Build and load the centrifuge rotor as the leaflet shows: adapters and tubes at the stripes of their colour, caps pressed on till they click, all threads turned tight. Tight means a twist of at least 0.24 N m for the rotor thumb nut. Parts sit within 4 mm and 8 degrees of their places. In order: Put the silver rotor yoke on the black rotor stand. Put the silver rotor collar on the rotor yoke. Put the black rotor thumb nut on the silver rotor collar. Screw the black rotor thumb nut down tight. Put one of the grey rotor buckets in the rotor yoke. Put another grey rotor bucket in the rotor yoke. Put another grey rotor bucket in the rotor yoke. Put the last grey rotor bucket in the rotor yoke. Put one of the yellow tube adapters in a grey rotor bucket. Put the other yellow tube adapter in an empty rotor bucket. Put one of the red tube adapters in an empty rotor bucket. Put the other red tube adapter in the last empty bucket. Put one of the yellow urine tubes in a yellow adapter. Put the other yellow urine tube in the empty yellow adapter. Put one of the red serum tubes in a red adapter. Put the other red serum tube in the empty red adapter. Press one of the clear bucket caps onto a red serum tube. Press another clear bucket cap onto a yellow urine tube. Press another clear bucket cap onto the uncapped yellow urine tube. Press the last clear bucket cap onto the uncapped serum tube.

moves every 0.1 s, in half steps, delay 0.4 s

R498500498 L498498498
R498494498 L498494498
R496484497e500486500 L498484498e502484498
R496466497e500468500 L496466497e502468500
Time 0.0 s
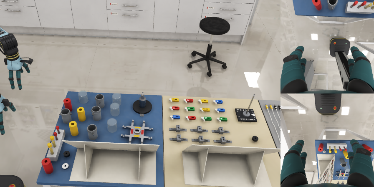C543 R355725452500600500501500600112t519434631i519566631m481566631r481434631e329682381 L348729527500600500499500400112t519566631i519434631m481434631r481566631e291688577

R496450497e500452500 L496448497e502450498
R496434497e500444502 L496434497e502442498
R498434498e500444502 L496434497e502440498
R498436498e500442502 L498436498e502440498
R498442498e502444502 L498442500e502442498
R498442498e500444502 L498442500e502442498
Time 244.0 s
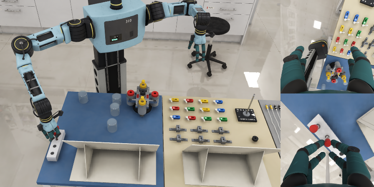C543 R390782475500600501576500435014t519486631i519516631m481510631r481490631e361684532 L585726590500600500522500402112t519566631i519434631m481434631r481566631e579691663

Rt500507498i500491497m500493496r500507496
Rt500505500i500495500m500497499r500503499
Rt500502499i500497499m500495498r500505498
Rt500504498i500492497m500491496r500509496
Rt500507496i500487494m500486493r500514493
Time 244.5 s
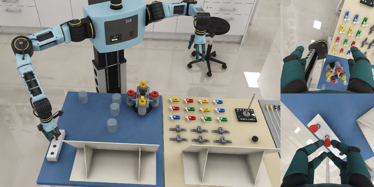C543 R390782475500600501576500435013t519487631i519515631m481506631r481493631e361684532 L585726590500600500522500402112t519566631i519434631m481434631r481566631e579691663

hold
R500496502i500488495
R500492502r500513494
R500480502
R498466502
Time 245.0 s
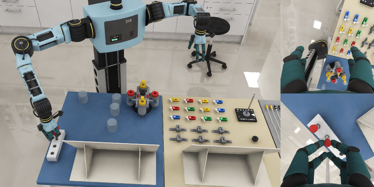C543 R390782475500600501576500435011t519487630i519514630m481505631r481494631e361684532 L585726589500600500522500402112t519566631i519434631m481434631r481566631e579691663

R508442503500496500500
R523418506500490500500
R557408512500480500500
R592414521500468500500
R623430526500458500500
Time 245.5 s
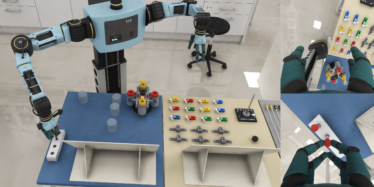C543 R390777476500600500576500435011t519487630i519514630m481505631r481494631e360684534 L585726589500600500522500402112t519566631i519434631m481434631r481566631e579691663

R643446532500450500500
R652456534500444500500
R654460534500440498500
R654464534502438498500
R654464534502438498500
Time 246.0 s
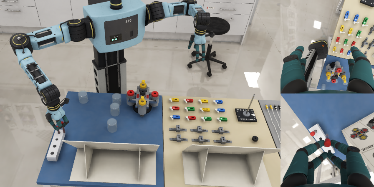C543 R408761479500600500588500453011t519487630i519514630m481505631r481494631e360683533 L585726590500600500522500402112t519566631i519434631m481434631r481566631e579691663

R656464536502436498500e589478410 Le500502500
R656464536500438498500e601474414
R654464534500438500500e612474419
R652464534500442500500e619474428
R649464533500446498500e623478439
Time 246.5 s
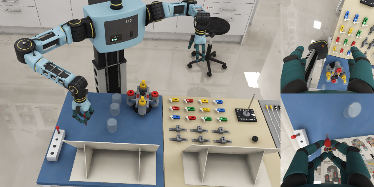C543 R439754485499600500600501493011t519487630i519514630m481505631r481494631e373680517 L585726590500600500522500402112t519566631i519434631m481434631r481566631e579691663

R643466532500452498500e623480451
R627470529500462498500e614484464
R605474525500470498500
R574482517500480498500
R541490511
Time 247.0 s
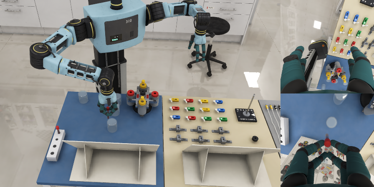C543 R470747491499600500595501532011t519487630i519514630m481505631r481494631e396675503 L585726590500600500522500402112t519566631i519434631m481434631r481566631e578691663

hold
hold
hold
hold
hold
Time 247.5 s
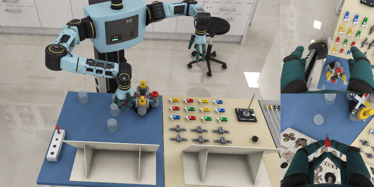C543 R485744495499600500589501545011t519487630i519514630m481505631r481494631e410674500 L585726590500600500522500402112t519566631i519434631m481434631r481566631e578691663

hold
R496498499
R494498499
hold
hold
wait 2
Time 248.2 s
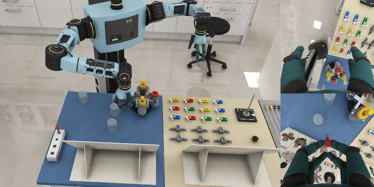C543 R485744495499600500589500545011t519487630i519514630m481505631r481494631e410674500 L585726590500600500522500402112t519566631i519434631m481434631r481566631e578691663

B497502500
B489508500
B478516500
B467524500
B458531500
B452536500
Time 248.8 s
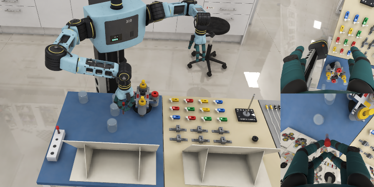C543 R484744495499600501589500545011t519487630i519514630m481505631r481494631e410674502 L585726591500600501522501402112t519566631i519434631m481434631r481566631e579691665

B449538500
B449538500
B453535500
B459530500
B468523500
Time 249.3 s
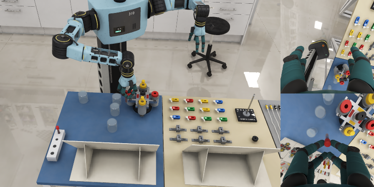C543 R488743524499600500589500545011t519487630i519514630m481505631r481494631e414674528 L589726619500600500522500402112t519566631i519434631m481434631r481566631e582691692

B479515500
B491507500
hold
hold
hold
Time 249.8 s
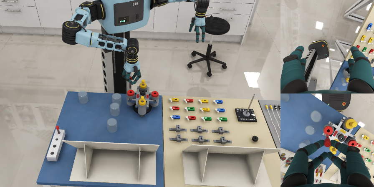C543 R492743548499600500589501545011t519487630i519514630m481505631r481494631e417674552 L593726643500600500522500402112t519566631i519434631m481434631r481566631e586691715

hold
hold
hold
hold
hold
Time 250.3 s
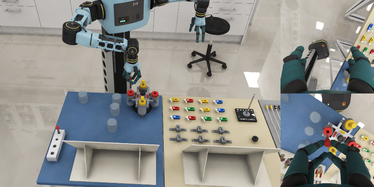C543 R492744547499600500589500545011t519487630i519514630m481505631r481494631e417674552 L593726642500600500522500402112t519566631i519434631m481434631r481566631e586691716

hold
hold
hold
R497520506
R495540505
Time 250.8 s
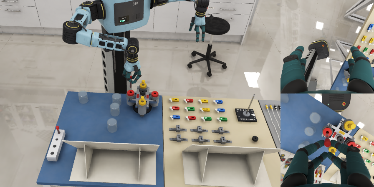C543 R492744547499600501589500545011t519487630i519514630m481505631r481494631e417674552 L593726642500600500522500402112t519566631i519434631m481434631r481566631e586691716

R495540503
hold
R498508502
hold
hold
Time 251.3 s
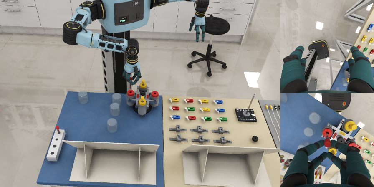C543 R492748548499600501589501545011t519487630i519514630m481505631r481494631e418676552 L593726642500600500522500402112t519566631i519434631m481434631r481566631e586691716

hold
R498516500501500496500
R498534498503500494500
R496550497
R496556497
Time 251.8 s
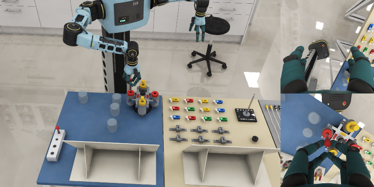C543 R492749548499600500589500545011t519487630i519514630m481505631r481494631e418676552 L593726642500600500522500402112t519566631i519434631m481434631r481566631e586691716

R498558500
R498558502
R500550502
R498540502e508512499
R498524502
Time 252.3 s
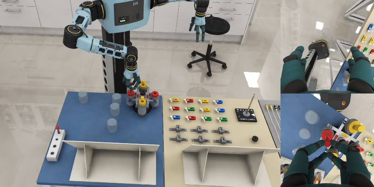C543 R492758547501600502589498545011t519487630i519514630m481505631r481494631e418681552 L593726642500600500522500402112t519566631i519434631m481434631r481566631e586691716

hold
hold
hold
hold
Rt500503499i500494498m500493497r500507497
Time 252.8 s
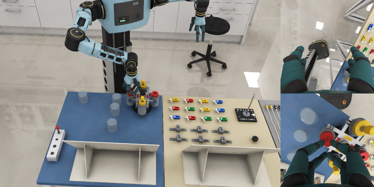C543 R492766547501600502589498545011t519487630i519514630m481505631r481494631e420683552 L593726642500600500522500402112t519566631i519434631m481434631r481566631e586691716

Rt500501500i500499500m500499500r500499500
Rt500498500i500502500m500502500r500498500
Rt500496500i500504500m500504500r500496500
Rt500493500i500507500m500512500r500489500
Rt500493500i500507500
Rt500498500i500502500m500509500
Ri500499501
Rt500502501r500498500
Ri500498500
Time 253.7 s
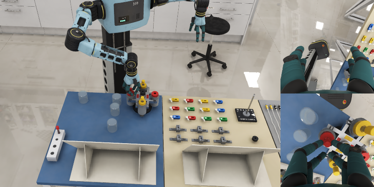C543 R492766547502600502589498545024t519480630i519520631m481514631r481485631e420683552 L593726642500600500522500402112t519566631i519434631m481434631r481566631e586691716

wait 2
R498478500
R492458499500502500500
R466446484500512500500
R433448466500526500500
R400464447500540500500
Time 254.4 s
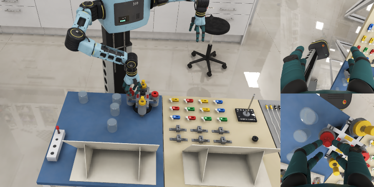C543 R492766547502600502589498545022t519481631i519519631m481519631r481481631e420683552 L593726642500600500522500402112t519566631i519434631m481434631r481566631e586691716

R376478433500550500500e397488528
R364490429500560500500e396494536
R361496426500566502500e403496542
R361498426500570502500e413502543
R361500426500574502500e423504545
